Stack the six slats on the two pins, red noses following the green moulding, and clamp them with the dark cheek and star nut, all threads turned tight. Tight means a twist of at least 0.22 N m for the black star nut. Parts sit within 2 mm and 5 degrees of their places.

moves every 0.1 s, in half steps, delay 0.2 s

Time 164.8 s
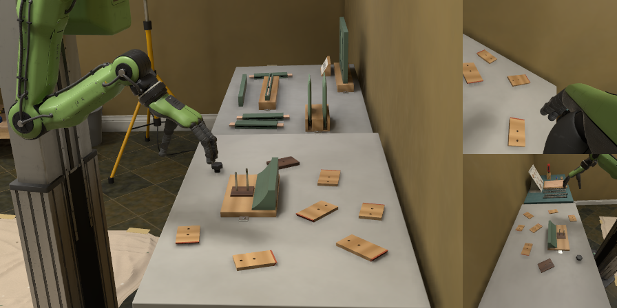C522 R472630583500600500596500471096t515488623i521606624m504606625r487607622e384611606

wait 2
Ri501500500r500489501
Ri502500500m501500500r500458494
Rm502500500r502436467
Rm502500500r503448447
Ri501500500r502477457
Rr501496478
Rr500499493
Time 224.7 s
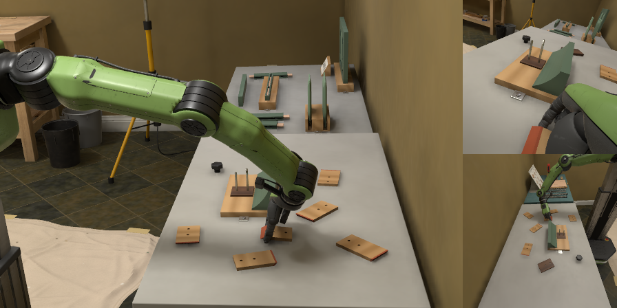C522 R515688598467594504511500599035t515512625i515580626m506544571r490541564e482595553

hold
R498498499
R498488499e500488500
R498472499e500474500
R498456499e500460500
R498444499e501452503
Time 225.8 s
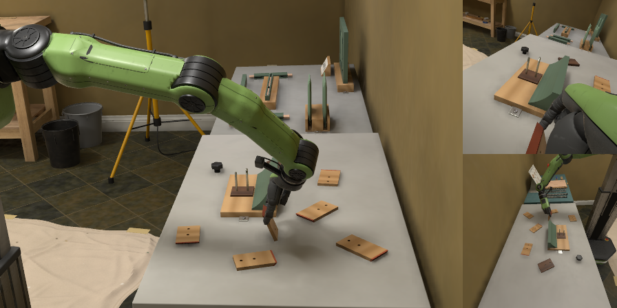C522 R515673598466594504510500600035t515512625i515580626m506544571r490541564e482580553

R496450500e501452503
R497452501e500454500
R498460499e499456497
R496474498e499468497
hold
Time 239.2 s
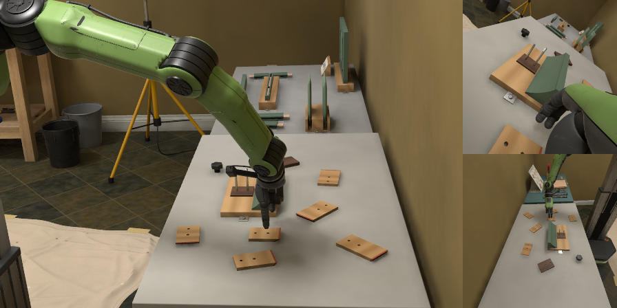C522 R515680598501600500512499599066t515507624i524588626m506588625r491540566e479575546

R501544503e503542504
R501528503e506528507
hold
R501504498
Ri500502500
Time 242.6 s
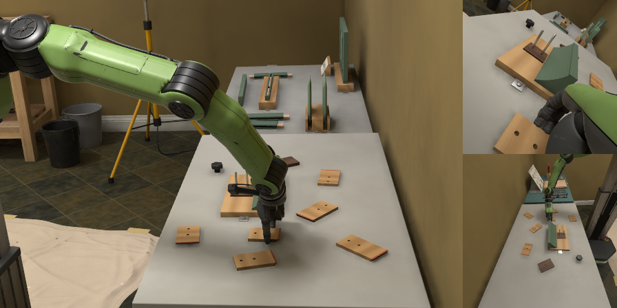C522 R515688598500600500512500599053t515511624i524579625m507578625r490541564e479584547

hold
Rr500500497
R499502497
R499490497e499486497
R499472497r500501498e499468497
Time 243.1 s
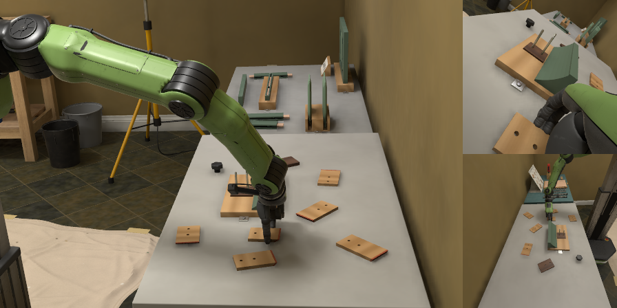C522 R515688598500600500512500599052t515511624i524578625m507578625r490541560e479584547

R497452496e501452503
R496440498e504446506
R496440498r500501499e504446506
R496446498e501450503
R496454498e499456497
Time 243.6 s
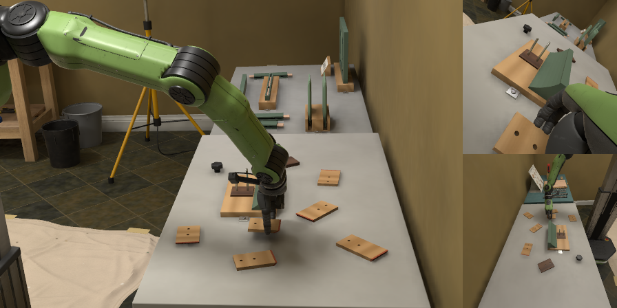C522 R515679598499600500511500599052t515511624i524578625m507578626r490542557e480573547

R496466498e496466494
hold
R498496499
hold
hold
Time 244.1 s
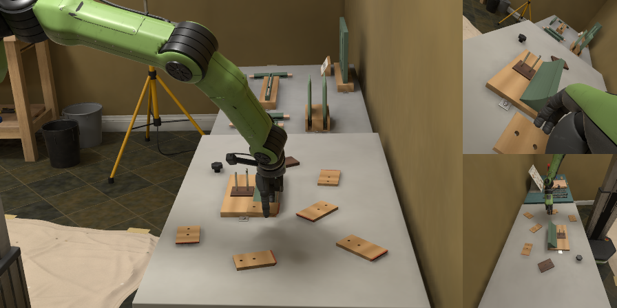C522 R515670598500600500512500599052t515511624i524578625m507578626r490542556e479566546

hold
R518468522498496504500
R533438547498494508500
R531428570498494508500
R515438582499494506500
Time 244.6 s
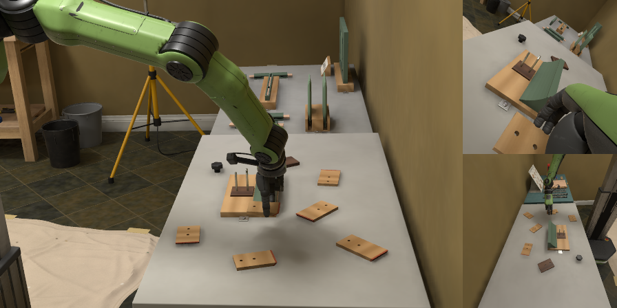C522 R517666600499600500510500600052t515511624i524578625m507578626r490542556e482562551

R500446590499496502500
R485454593
R474458594
R469460594501500498500
R465462594502500496500
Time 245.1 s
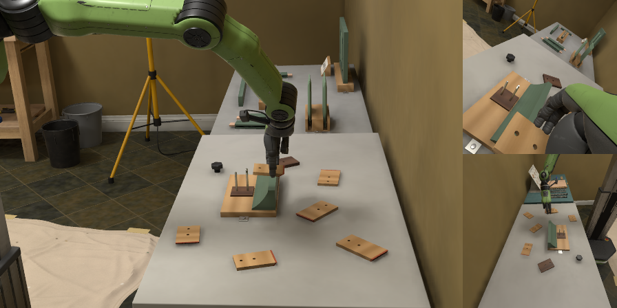C522 R518652622495600498507502600052t515511624i524578625m507578626r490542556e486551566

R460460590502500496500
R457458588502500496500
R457458582503500495500
R464466563
R476476542502500496500
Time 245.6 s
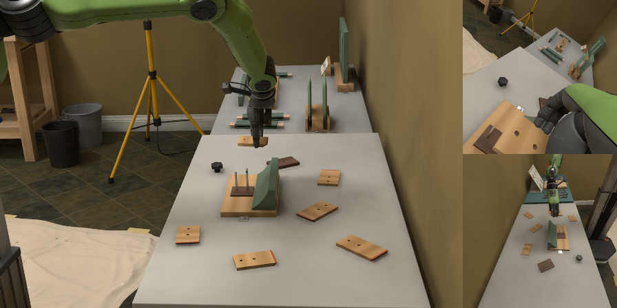C522 R509642646498600499507501600052t515511624i524578625m507578626r490542556e485540580

R488488521
hold
hold
hold
hold
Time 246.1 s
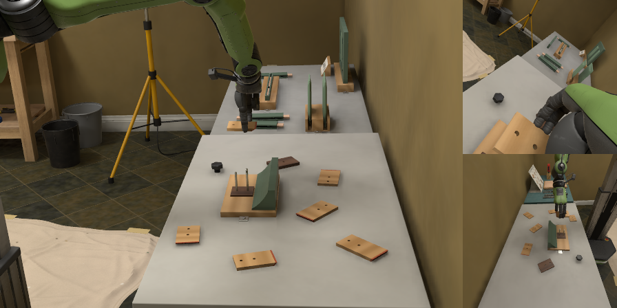C522 R505638654500600500507500600052t515511624i524578625m507578626r490542556e485537584

R500508500e500508500
R500522500m499495498e500522500
R500538500e500536500
R500550500e499544502
R499560502e500546504
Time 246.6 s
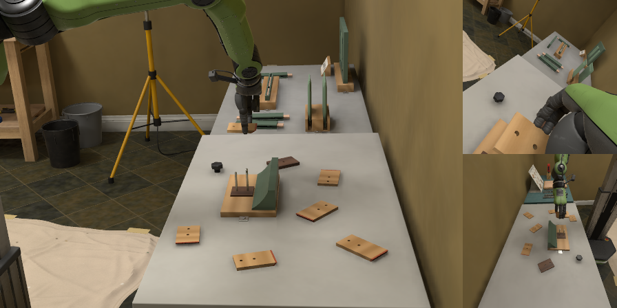C522 R505641654500600500507500600052t515511624i524578625m506577625r490542556e485541584

R499558502e500546504
R500552504e499546502
R502550505e500546500
R503550504e500546500
R501550503e500546500
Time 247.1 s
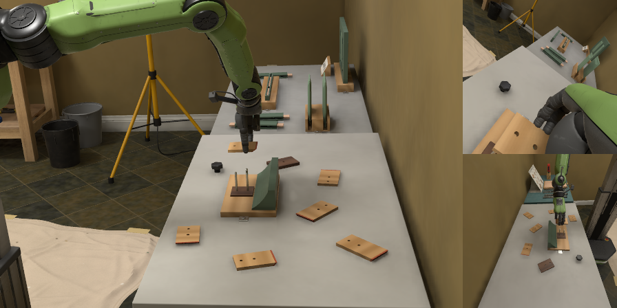C522 R504654653501600499507501600052t515511624i524578625m506577625r490542556e485554584

R501548503e500546500
R500538504e501546498
R501522503e501530498
hold
hold
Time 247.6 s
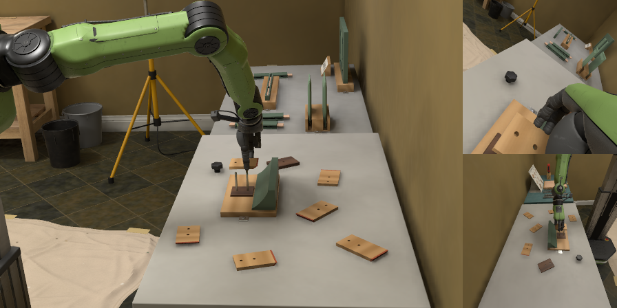C522 R505666654500600500507500600052t515511624i524578625m506577625r490542556e485565584

R498500499
hold
hold
R497502501
R496500503500502500500
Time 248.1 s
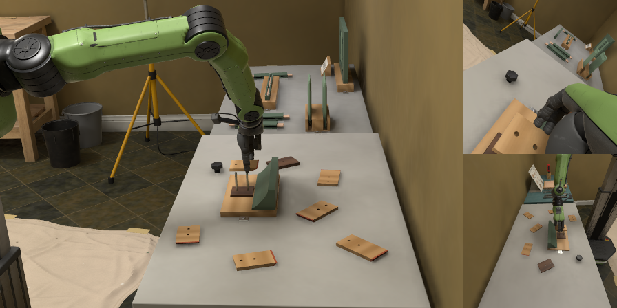C522 R505666654500600500507500600052t515511624i524578625m506577625r490542556e485565584

hold
hold
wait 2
R498506499e500506500
R498514499e500514500
R499516502e499516502
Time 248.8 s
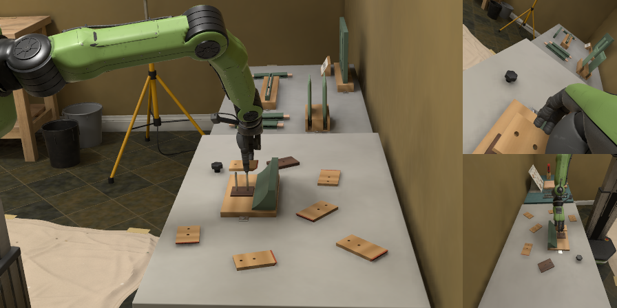C522 R504666654500600500508500600052t515511624i524578625m506577625r490542556e485565584

hold
R500500500
hold
hold
hold
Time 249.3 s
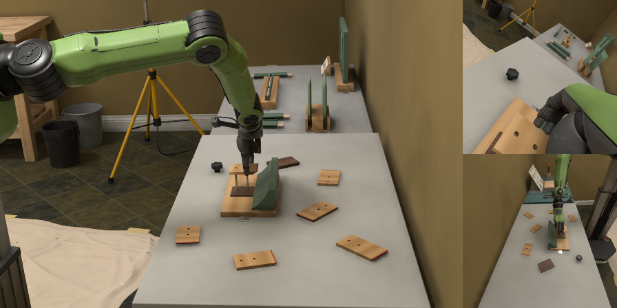C522 R504668654500600500508500600052t515511624i524578625m506577625r490542556e485567584

R499502502
R499508502
R500512500
R500510500
hold
